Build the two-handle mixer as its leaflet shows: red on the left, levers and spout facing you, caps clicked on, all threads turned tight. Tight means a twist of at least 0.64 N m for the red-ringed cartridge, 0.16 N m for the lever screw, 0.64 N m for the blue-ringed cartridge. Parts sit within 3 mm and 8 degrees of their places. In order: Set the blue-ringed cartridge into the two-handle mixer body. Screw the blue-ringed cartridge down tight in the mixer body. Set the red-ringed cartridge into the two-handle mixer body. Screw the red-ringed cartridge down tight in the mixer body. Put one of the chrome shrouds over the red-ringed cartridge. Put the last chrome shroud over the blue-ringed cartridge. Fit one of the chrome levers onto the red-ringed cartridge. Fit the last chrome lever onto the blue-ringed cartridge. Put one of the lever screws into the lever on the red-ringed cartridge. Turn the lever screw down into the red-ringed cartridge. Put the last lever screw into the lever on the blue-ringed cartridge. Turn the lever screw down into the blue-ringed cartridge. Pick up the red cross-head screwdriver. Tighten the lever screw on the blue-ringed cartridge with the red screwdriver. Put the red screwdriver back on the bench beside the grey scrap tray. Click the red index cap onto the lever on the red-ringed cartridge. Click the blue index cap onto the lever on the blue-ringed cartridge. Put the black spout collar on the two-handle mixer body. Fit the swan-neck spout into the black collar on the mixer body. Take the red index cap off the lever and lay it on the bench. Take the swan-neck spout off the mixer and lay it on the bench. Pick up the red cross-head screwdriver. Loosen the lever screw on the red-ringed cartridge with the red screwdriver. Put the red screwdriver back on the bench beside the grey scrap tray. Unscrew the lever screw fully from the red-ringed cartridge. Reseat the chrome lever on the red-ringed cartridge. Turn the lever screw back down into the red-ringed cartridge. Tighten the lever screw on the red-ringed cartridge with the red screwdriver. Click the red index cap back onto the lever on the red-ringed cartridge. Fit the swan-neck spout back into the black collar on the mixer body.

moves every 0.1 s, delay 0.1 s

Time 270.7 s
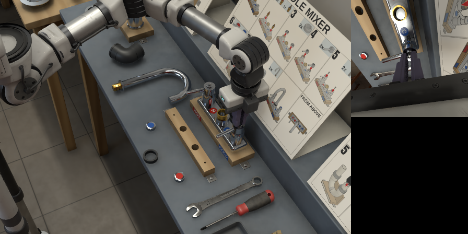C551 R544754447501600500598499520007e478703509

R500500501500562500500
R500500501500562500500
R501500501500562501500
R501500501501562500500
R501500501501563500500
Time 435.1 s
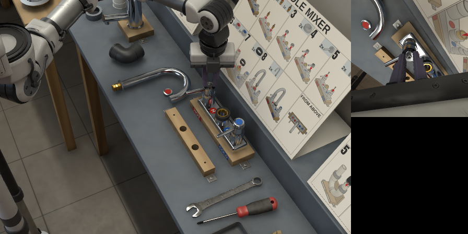C551 R527754481500600500600500491015e452705531

R501501500500563500500
R500501500500563500500
R500500500499562500500
R500499500499562500500
R501500500500558500485
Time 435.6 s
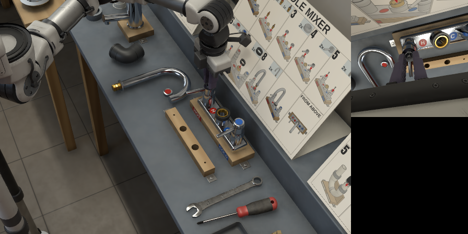C551 R527754480500600500535500406015e453708531

R500500500500538500500
R500500500
hold
hold
hold
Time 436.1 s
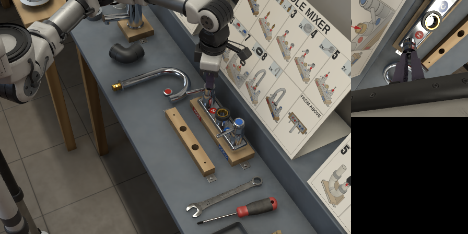C551 R528754481500600499480499402008e453710531

hold
hold
R500501500501476500500e502502499
R500501500501451500500
R500501500500439500500
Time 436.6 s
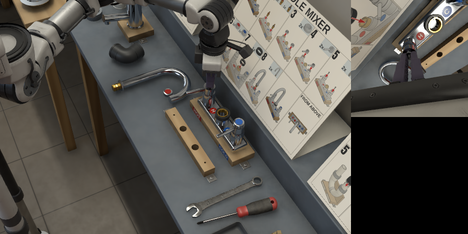C551 R528754481500600500502500400007e453710531

R500501500500437500500
R500501499500437500500
R500501499500438500500
R500501499500438500500e499495500
R500500499500438500500
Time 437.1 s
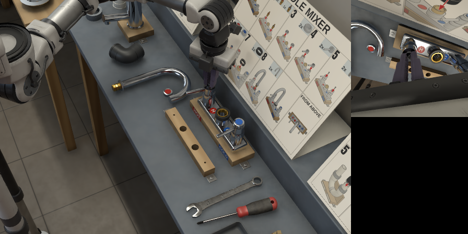C551 R528754481500600500591500458007e453707531

R500500498501437500500
R500500498501437500500e500493499
R500500498500438499500
R501500498500438499500
R501500498500438500500
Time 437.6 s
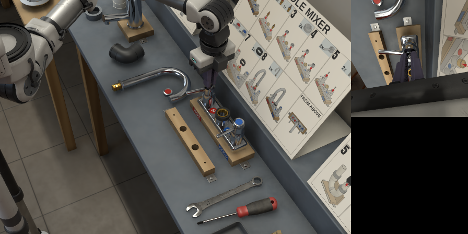C551 R527754481500600500569500572007e452702530

R501500498500438500500e500494499
R501500498500438499500
R501500498500438499500
R502500498500437499500
R502500499501437499500
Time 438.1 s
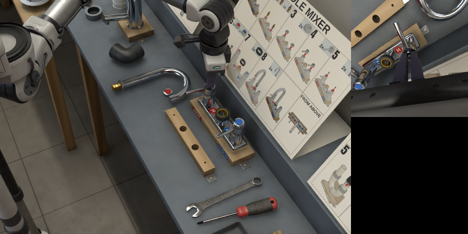C551 R527754481499600500476500597007e451699530

R502500499501438499500
R502500499500438499500e499490498
R502500499500438499500
R502500499500437500500
R502500500500437500500
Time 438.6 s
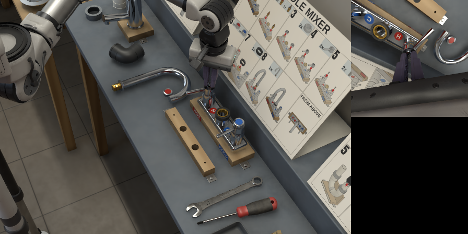C551 R527754480500600500402500521007e450692529

R501500500501442499500
R501498500501463499500
R501497500500485500500
R501497500
hold
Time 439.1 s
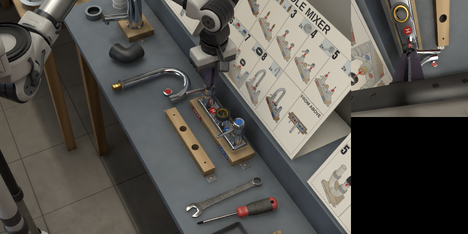C551 R528753481500600500411500455007e450686527

hold
hold
R500502500
R500504500500500500511
hold
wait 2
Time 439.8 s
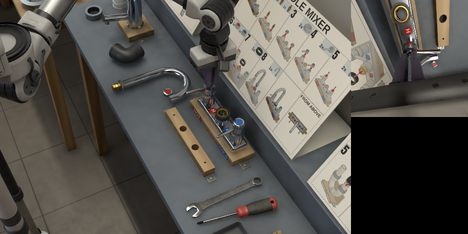C551 R528753481500600500411500455014e450686527

R500499500500501500500
R500493500500506500500e499502501
R500486500500514500526
R500484500500529500500
R500486500500544500500
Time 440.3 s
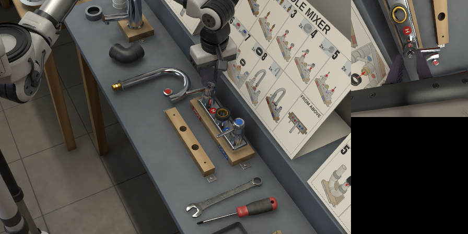C551 R528751480500600500407500464032e450687527

R500488500500551500500
R500488500500553500500
R500487500499553500500
R500487500499553500500
R500488500500552500500
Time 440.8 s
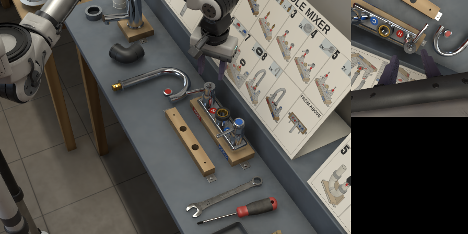C551 R528744480500600500412500548044e450689528

R500488500500552500500
R500487500500553500500
R499487500500553500500
R500487500500553500500
R500488500500553500500e501496498
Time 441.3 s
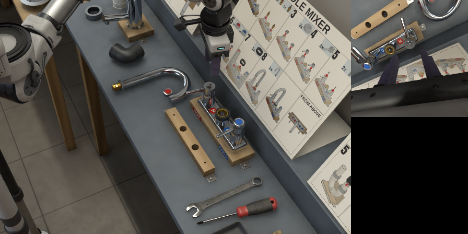C551 R528737481500600500488500599044e451692528

R500491500500553500500e501495498
R500494500500552500500e501501500
R500502500499552501500e500503501
R500509500499552501500e498500501
R500512500500553500500
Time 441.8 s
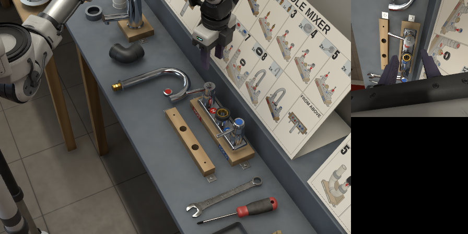C551 R528734480500600500573500568044e452692528

R500513500500553500500
R500514500500553500500e500508502
R500513500499552500500e497501502
R499512501500552500500e498503502
R500512500500553500500e502512502
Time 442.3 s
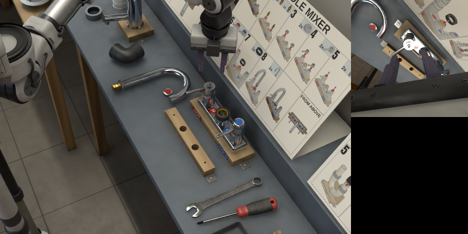C551 R528741481500600500598500480044e452695529

R500513500500553500500
R500513500499551500500
R500513500500544500500
R500512500500534500500
R500508500500520500500
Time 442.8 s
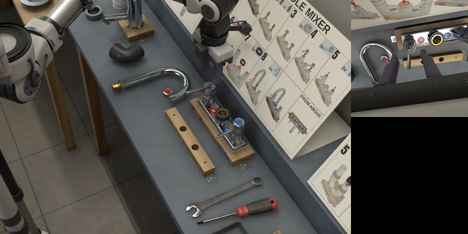C551 R528747481500600500546499411044e452702530

hold
hold
hold
R500511500
R500521501
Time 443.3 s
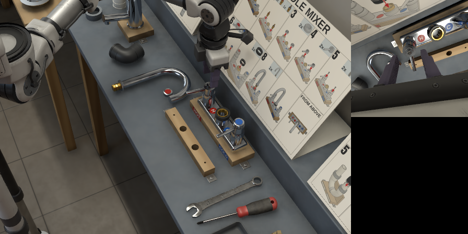C551 R527749481500600500529500404044e452704531

R500524501
R500519500
R500511500
hold
hold
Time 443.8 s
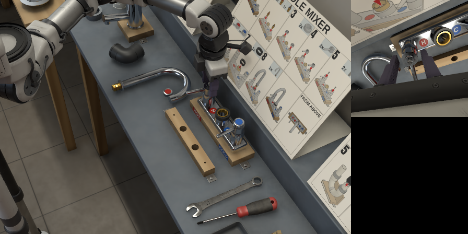C551 R527759481500600500529500404044e452709531

R500500500500500500460
R500500500500500500460
R500500500500500500460
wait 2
R500500500500500500469
hold
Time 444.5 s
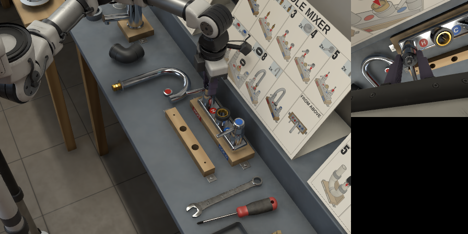C551 R528759481500600500529500404028e452709531

hold
R500499500
R500497500
R500495500
R500493500
R500491500
R500489500
R500487500
R500494499
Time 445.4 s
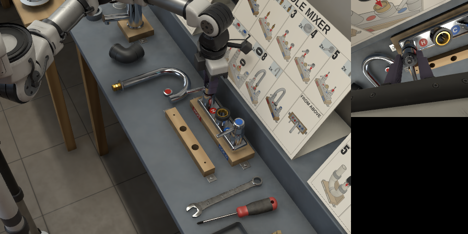C551 R528756481500600500529499404028e452708531

R500497500
R500496500
hold
hold
hold
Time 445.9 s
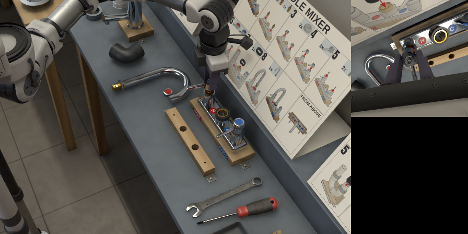C551 R528754481500600500529500404028e452706531

hold
R499500500500492500500
R500500500500485500500
R500504500500487500500
R500508500500493501500
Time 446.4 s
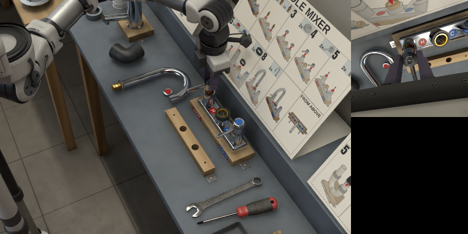C551 R528754481500600500542500409028e452706531

R500512500
R500511500500499500500
R500507500
hold
hold
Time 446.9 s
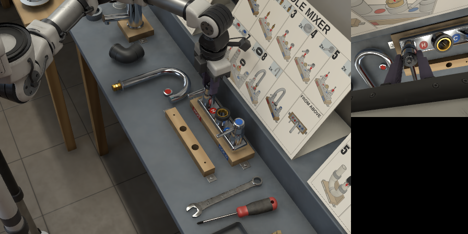C551 R528758481500600500545500411028e452708531

R500503500
R500505500
R500507500
R500509500
R500510500
R500511500
hold
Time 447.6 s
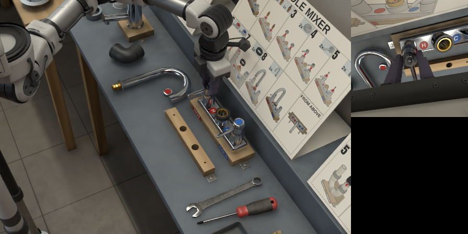C551 R528759481500600500545500411028e452708531

hold
R500506500
R500502500
R500499500
R500497500
R500496500
hold
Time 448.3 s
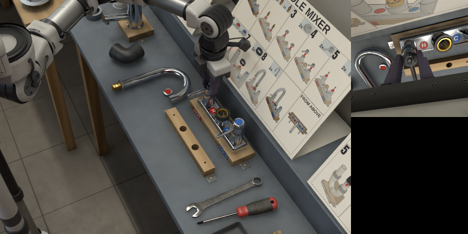C551 R528759481500600500545500411028e452708531

hold
R500498500
R500501500500500500511
hold
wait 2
R500498499
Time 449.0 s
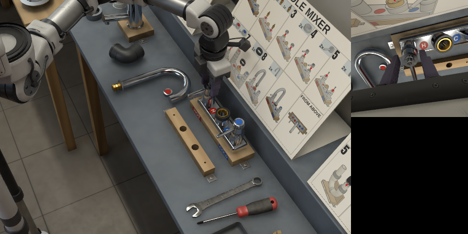C551 R528759481500600500545500411039e452708531

R500486499500496500500
R500474500500489500500
R499471500500473500500
R498476499500457500478
R498480499501447500500
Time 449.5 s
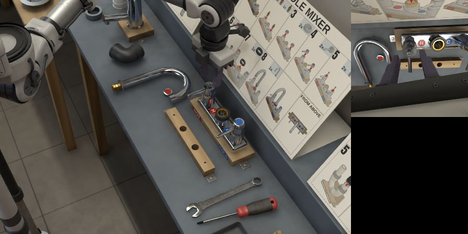C551 R527748480500600500574500433039e452701530

R498480498501445500500
R496480497500445500500e496483498
R495481497500446500500
R493483497500446500500
R492483496500445500500
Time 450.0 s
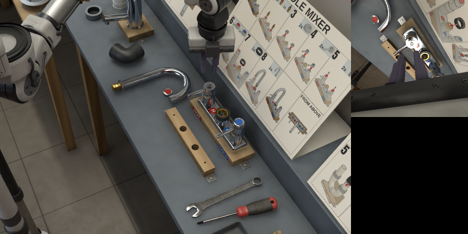C551 R526739479500600500599500514017e451693529

R490484495500445500500
R488485494500445500500
R487487493501446500500e491485498
R487490493501446500500e492492500
R491499495500445500500e496501502
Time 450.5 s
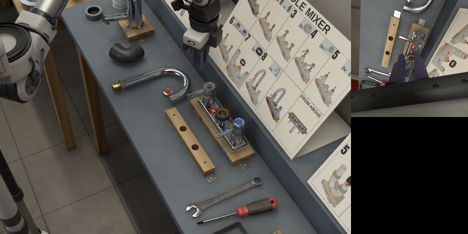C551 R520731476500600500543500590017e445682527

R496508498500445500500e499505503
R502515501500445500500e502505502
R507517503500446500500e505509502
R509517504501446500500e505506500
R509517505501445500500e504503499
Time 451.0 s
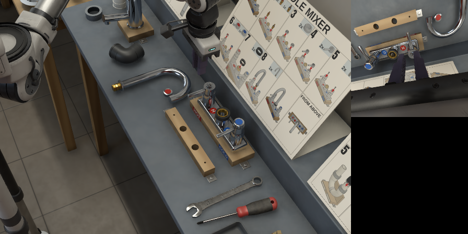C551 R520736476500600500449500586017e445684528

R510516505501445499500e505508501
R510516506500445499500e505508501
R510517506500445500500e504501498
R510517505501447500500
R510515504501455500500
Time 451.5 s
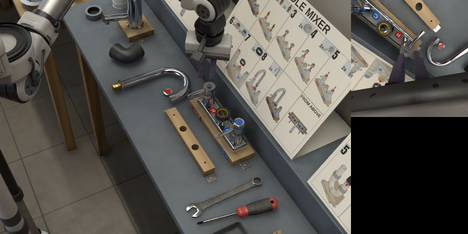C551 R525746479500600500400500496017e448685527

R509513504500465500500
R505509503500480499500
hold
R500500501500499500500
hold
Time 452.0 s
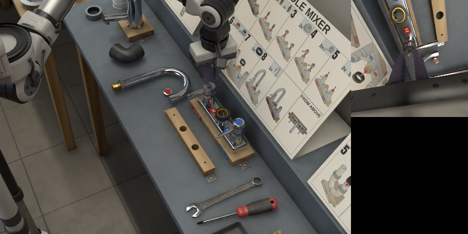C551 R528750480500600500407500463017e449684526

hold
R500508500
R499514500500500500482
R499512500
hold
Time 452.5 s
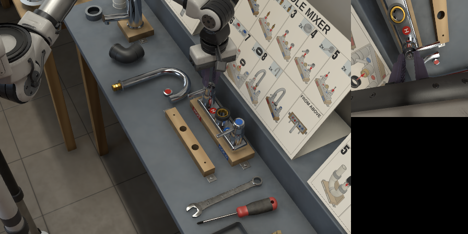C551 R527754481500600500407500463017e450686527

hold
hold
hold
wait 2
R500501500500525500500
R500501500500550500500
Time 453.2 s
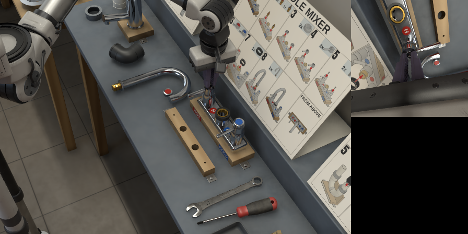C551 R527754481500600500406500466008e450686527

R500501500500562500500
R500501500499562500500
R500501500499562500500
R500501500500563500500
R500501500500563500500
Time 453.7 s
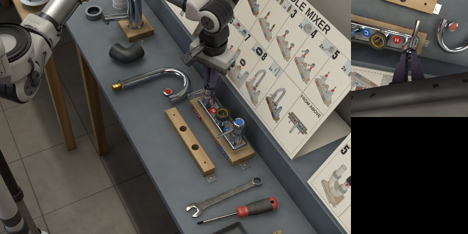C551 R527754481500600500426500568008e450693529

R500501500499562501500
R500501500499562501500
R500501500500563500500
R500501500500563500500
R500501500499562501500
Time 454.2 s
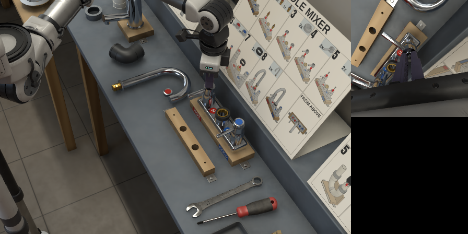C551 R527754481500600501529499596008e451698530

R500501500499562501500
R500501500499562500500
R500501499499563500500
R500501500500563501500
R500501500500563501500
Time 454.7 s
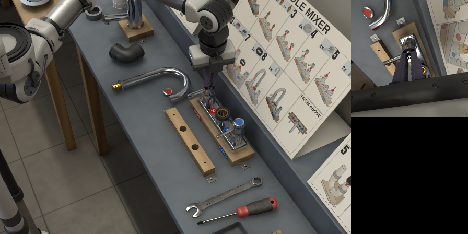C551 R527754481500600500600500504008e452704531

R500501500500562501500
R500501500499562501500
R499501500499562501500
R499501500500563500500
R500501500500563500500
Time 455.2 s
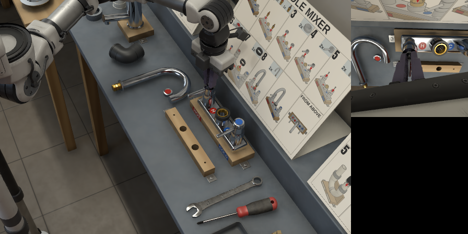C551 R527754481500600500557500418008e452707531

R500501500500562501500
R500500500500558501500
R500498500500538500500
R500497500500515500500
R500496501
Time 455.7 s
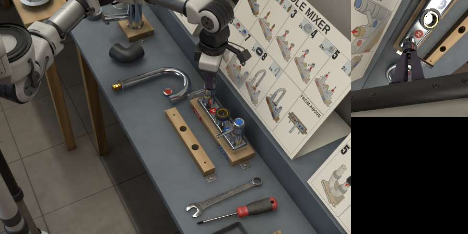C551 R528754481500600500472500404008e453709531

hold
hold
R500498500
R500500500500500500510
R500500500500500500507
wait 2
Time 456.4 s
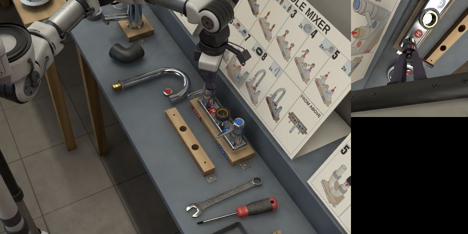C551 R528754481500600500471500404018e453709531

R499501500500496500500
R499501500500475500500e500501500
R500500500500452500500
R500499500501440500500
R500500500501438500500e498496501
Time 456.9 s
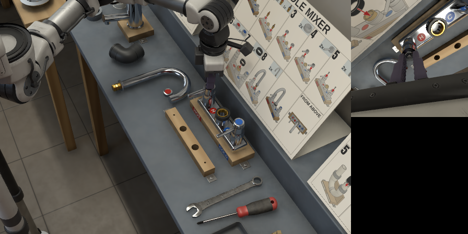C551 R527754481500600500516500401015e453709531

R500500500501438499500
R500500500500438499500
R500500500500438500500
R500500500500438500500
R500500500500437500500
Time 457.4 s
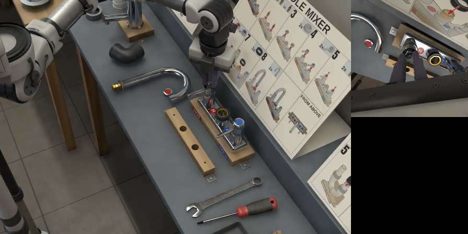C551 R527754481500600500596500471015e452706531

R500500499500437499500e500495499
R500500499501438500500
R500500500501438500500
R500499500500438500500
R500500500500438499500
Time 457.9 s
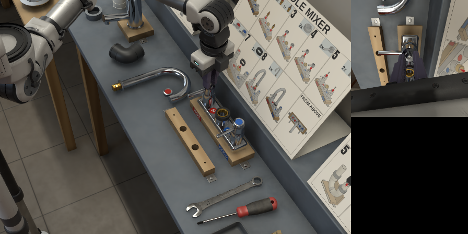C551 R527754481500600501568500574015e452702530

R500500500501437499500e499492499
R500500500501437500500
R500500500500438500500
R500500500500438499500
R500500500501438499500
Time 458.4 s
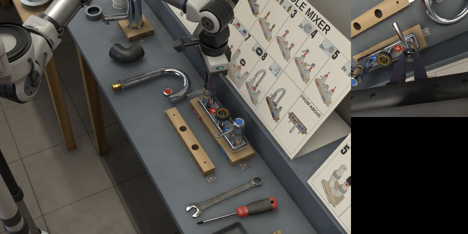C551 R527754480500600500464500593015e451697530

R500500500500437500500
R501499500500437500500e500490497
R500500501500442500485
R500500500500463500500
R500500500500485500500
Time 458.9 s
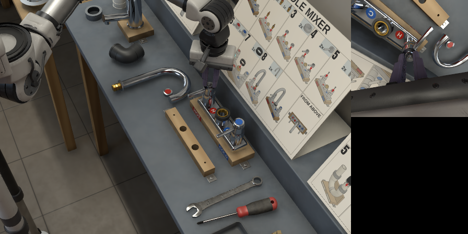C551 R527754481500600500401500513015e450691529

hold
hold
hold
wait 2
R500500500500525500500
R500500500500550500500
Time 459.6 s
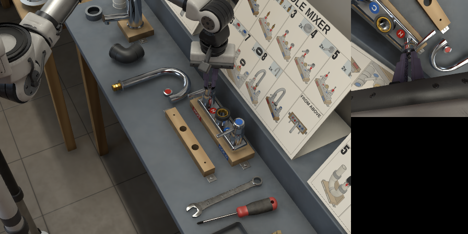C551 R527754481500600500400500508008e450690528

R500500500500562500500
R500500500500562500500
R500500500499562500500
R500500500499562500500
R500500500499562500500
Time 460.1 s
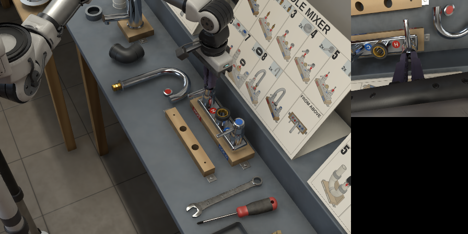C551 R527754481500600500453500589008e451696530

R500500500500562500500
R500500500500562501500
R500500500500563501500
R500500500499563501500
R500500499499562500500
